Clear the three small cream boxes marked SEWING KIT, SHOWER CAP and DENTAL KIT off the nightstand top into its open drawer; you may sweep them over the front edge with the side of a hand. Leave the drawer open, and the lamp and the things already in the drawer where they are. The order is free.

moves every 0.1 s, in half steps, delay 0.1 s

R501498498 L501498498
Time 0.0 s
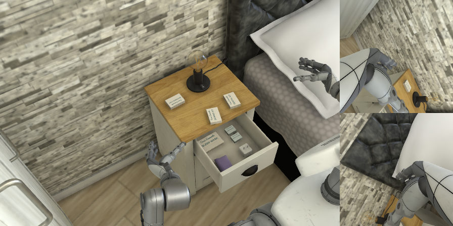C553 R604751484409508540541522588104t509490633i525612635m507613635r489613631e705786407 L476759411532515593588458476104t509510633i525388635m506387635r489387631e470805301

Lt501496501i501496499m500499500
Lt503476505i504483492m500488499r499495499
Lt510437501i507471484m500467491r496481493
Lt514420489i510464474m500455480r492471487
Lt513430482i509469473m500461477r489463475
Lm500474478r491475481
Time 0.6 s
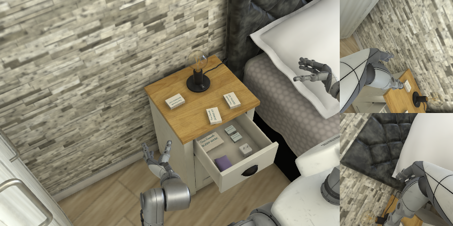C553 R604751484409508540541522588104t509490633i525612635m507613635r489613631e705786407 L476759411532515593588458476074t520443633i533357617m507348623r483363622e470805301

Lr494483483
Lt502490493i501496494
Li500498497
Rt501504501i501504499m500501500
Rt503524505i504518492m500512499r499505499
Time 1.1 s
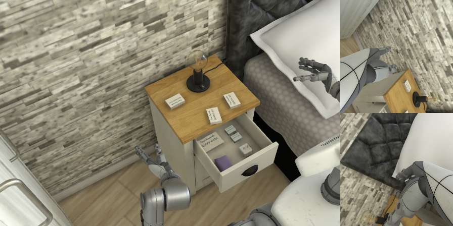C553 R604751484409508540541522588104t509490633i525612635m507613635r489613631e705786407 L476759411532515593588458476059t526413617i537344604m507331606r475341603e470805301

Rt510563501i508532481m500532491r496519493
Rt514580489i510538472m500545480r492531485
Rt513570482i508530472m499541475r489537475
Rt508540483i505516482m499524480r491525480
Rm500512487r494516484
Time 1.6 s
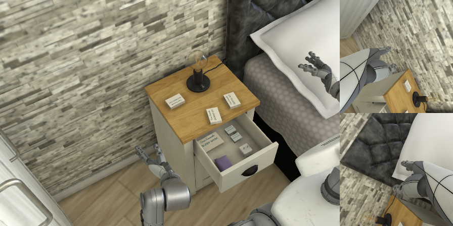C553 R604751484409508540541522588068t523574625i536653606m506663614r479650612e705786407 L476759411532515593588458476058t526412616i537344604m507330606r475341603e470805301

Rt502510493
hold
L506504507499504502500i500501501m499504505r500503503
L518510519495508506500i499505505m499508509r501506507
L530516535492514512500i499508508m500511512r501509510
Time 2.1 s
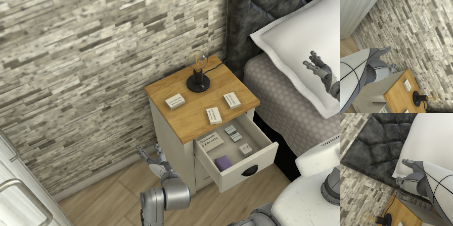C553 R604751484409508540541522588059t526588616i537656603m506670605r475660601e705786407 L477760412534516593588459475057t526412616i537346606m506332608r475344606e470805301

L543522550488522517500i499507507m500512512r501507507
L551528558487526520500i499506505m500513511r501507505
L552528560486526522500i499505503m500517512r501506504e477484562
L552526560486528522500i499505503m500505504r501506503e480484568
L551526562485528519500i499506503m500508505r501507503
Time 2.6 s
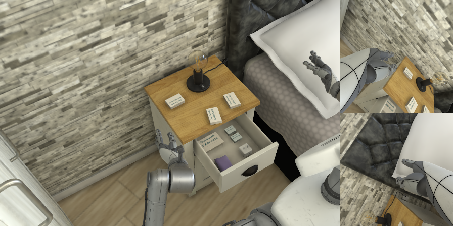C553 R604751484409508540541522588058t526588616i537656603m506670605r475660601e705786407 L490767426548532582587469461038t526412616i534362621m506354627r478361622e465802312

L551526562485526519500i501490491m500502502r499490491
L551526562486526522500t500498498i501495495m500508505r499496495
L549524561486528522500t501496496i499506503m500512506r501507504
L547524561486528522500t501496496i498515509m500514506r502516510e493474580
L547524561486528522500t501496496m500514506r502514508e499474581
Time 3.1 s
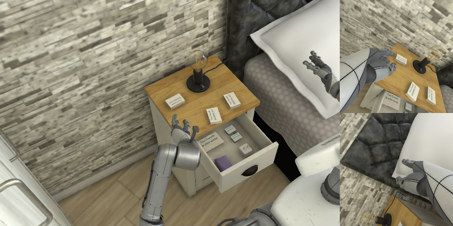C553 R604751484409508540541523588058t526588616i537656603m506670605r475660601e705786407 L503775442558551563580479444029t527409614i534364621m506365634r478364623e460796332

L547526561487526520500t499503503i500501500m500491496r500499499e503472580
L547526561487526520500i501496498e505468581
R499498497 L545526560484526521500i501496498m500488494e510468581
L545528562484528521500e514468581
L543528561487528520500
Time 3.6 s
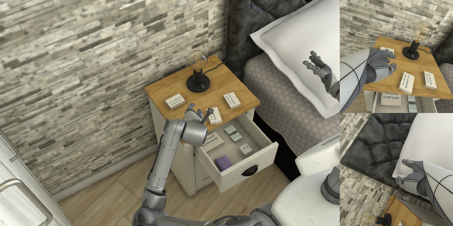C553 R604751484409508540541523588058t526588616i537656603m506670605r475660601e705786407 L515784458559570541568484428032t526411616i534368623m506359631r479367625e461788352

L542530558487526520500
L540532557487526520500
L533530550489522519500
L525524537492516514500
L515514520496510509500
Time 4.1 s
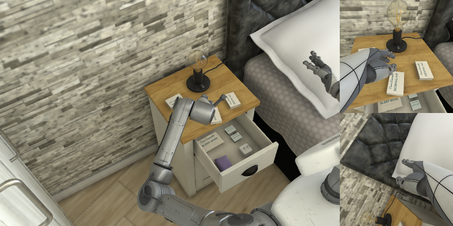C553 R604751484409508540541523588058t526588616i537656603m506670605r475660601e705786407 L525793471553583519553485416032t526412616i534368623m506359631r479367624e466780371

L506504507
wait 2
L501498498
hold
Le506506501
L500496496
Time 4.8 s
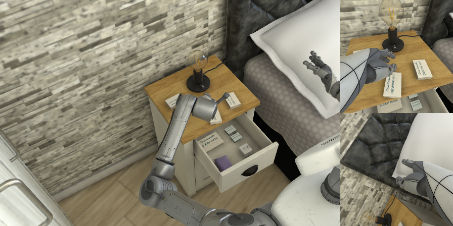C553 R604751484409508540541523588058t526588616i537656603m506670605r475660601e705786407 L526794473551585516551486415032t526412616i534368623m506359631r479367624e468778374

hold
hold
L500500500
L501512503
L504524506
L506530501
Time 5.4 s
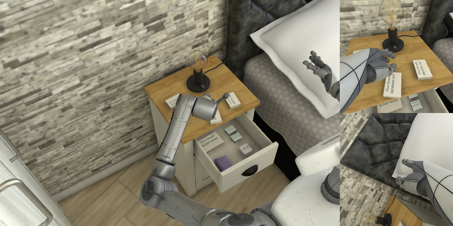C553 R604751484409508540541523588058t526588616i537656603m506670605r475660601e705786407 L526795473551585516551486415032t526412616i534368623m506359631r479367624e468779374

L509528491
L519516473
L530504458e505520485
L534498449e503520484
L535498446e501518483
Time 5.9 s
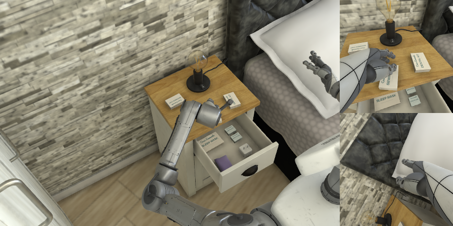C553 R604751484409508540541523588058t526588616i537656603m506670605r475660601e705786407 L531801469551585516551486415032t526412616i534368623m506359631r479367624e470783372

L532500442e501516483
L532496444e502514486
L527486451e500508491
L516474464498502499500
L492462490
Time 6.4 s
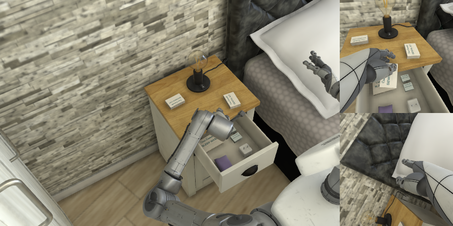C553 R604751484409508540541523588058t526588616i537656603m506670605r475660601e705786407 L539800456551585517551486415032t526412616i534368623m506359631r479367624e470787367

L461454518
L434458540500502500500
L417466553e476468505
L409478560500502500500e481474503
L409486562e485476504
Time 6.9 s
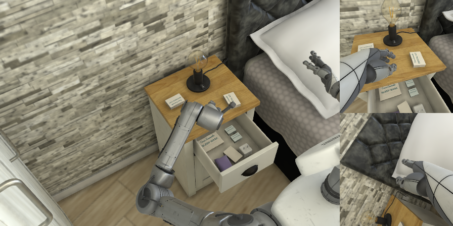C553 R604751484409508540541523588058t526588616i537656603m506670605r475660601e705786407 L528790461551585515550485415032t526412616i534368623m506359631r479367624e464780369

L410492563
L410498563503502499500
L408504564
L408508564e504480521
L413512562e510482526
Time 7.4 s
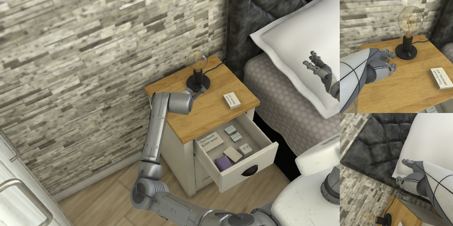C553 R604751484409508540541523588058t526588616i537656603m506670605r475660601e705786407 L504789478552584514548485413032t526412616i534368623m506359631r479367624e461772372

L420516556502500501500e513482530
L434518545e513486525
L453516532
L478512514
L492504503
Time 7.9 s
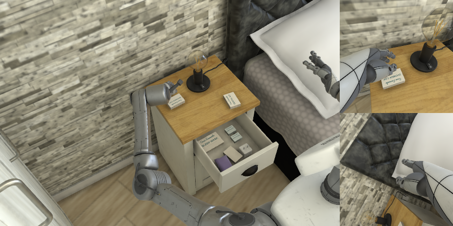C553 R604751484409508540541523588058t526588616i537656603m506670605r475660601e705786407 L486793491552584513547484413032t526412616i534368623m506359631r479367624e464768378

hold
hold
L505514504
L509528509
L512532503
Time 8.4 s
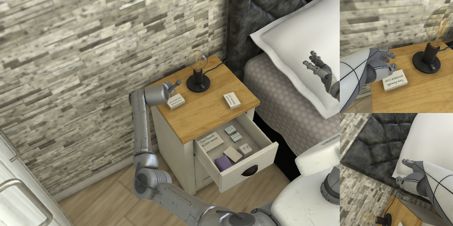C553 R604751484409508540541522588058t526588616i537656603m506670605r475660601e705786407 L485795492552584514548485413032t526412616i534368623m506359631r479367624e464768378

L517528492
L530516476
L545504463
L557498451e495528472
L567498444e498532471
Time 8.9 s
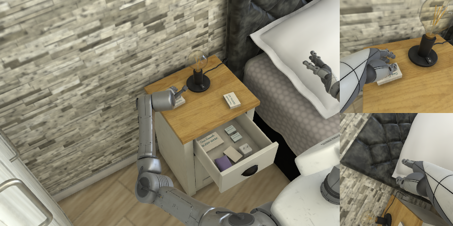C553 R604751484409508540541523588058t526588616i537656603m506670605r475660601e705786407 L492801489552584515548486413032t526412616i534368623m506359631r479367624e465773375

L569498443e499528473
L569498443e499524478
L570498442e502522481
L573500441498502499500e504522482
L572498442e507522485
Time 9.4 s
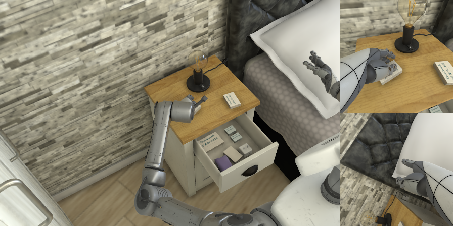C553 R604751484409508540541523588058t526588616i537656603m506670605r475660601e705786407 L509801475551585515548486414032t526412616i534368623m506359631r479367624e464780368

R496500498i500500499m500498503r500499502 L569500443e509522489
R480508504497500492500i500497503m500494507r501495506 L566498446e510520492
R461518509494500484500i499494507m500490511r501491510 L560498450e511516494
R436530511490498478500i499492507m500488512r501489511 L554498454e512516497
R417538509486498472500i499493506m500487512r501488511 L551498455e512516497
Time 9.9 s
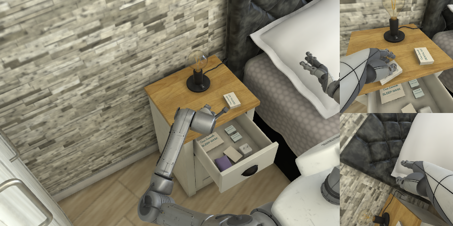C553 R600754485409514540542522588053t526588616i536651609m506664612r476655607e702785412 L527801461551584515548486413032t526412616i534368623m506359631r479367624e466786364

R407542502484498467500i499494505m500485512r502486511 L551500455
R407542498485498465500i499495503m500493506r501493506 L546494457i500496497m500495497r499496497
R406544499485498465500i499494503m500490507r501491506e392494599 L527474459502500501500i501491494m500489493r499490494
R404544503485498465500i500499500m500499501r500499501e381496589 L503452464503500503500i502487491m500486490r498487491
R404546505483498464500t500501499i501509492m500496502r500497502e381488580 L470440465502500505500i502487489m500486488r498486489
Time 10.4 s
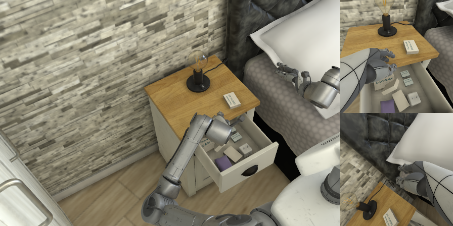C553 R577766486417542535547521586037t526588616i534636623m506648627r478639621e681783438 L538799450551585515548486413036t526412616i534364621m506354628r478363622e468789364

R406548504483498464500t501502498i501506495m500492504r501492505e394460580 L443438466502498505500i502488489m500487487r498488488
R406550504484498467500t501504496i500500499m500485508r502486507e405434580 L420444464504498506500i501489488m500487487r499488487e446468458
R410554506484498467500t501504496i499495502m500483508r502486507e407424575 L408452461504498506500i501491490m500490489r499491489e442472443
R414558505484496467500t501505495i500498500m500483507r502486505e404424562 L403464461504498506500e443474431
R423560505486498467500t501504496i500502497m500487504r501488504e405430550 L404474464504498506500e448476424
